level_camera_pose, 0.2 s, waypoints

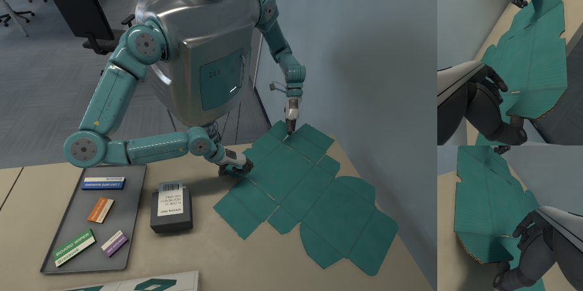R 62 638 375, 9 99 -12, 99 -8 7, 30, tips 14 16 107, 16 78 107, 6 44 74. L 297 637 596, 11 99 -10, 11 8 99, 30, tips 14 -16 107, 16 -78 108, 6 -44 74. Base. Camera 1464, 0 78 62, 100 0 0
R515659344509599488599492507030t500500500i500500500m500500500 L574659399511599490511508599030t500500500i500500500m500500500 B500500500

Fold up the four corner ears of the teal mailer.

R521655349510599489599491506029t504502499m500500501 L569656394511599490511509599029t505499499
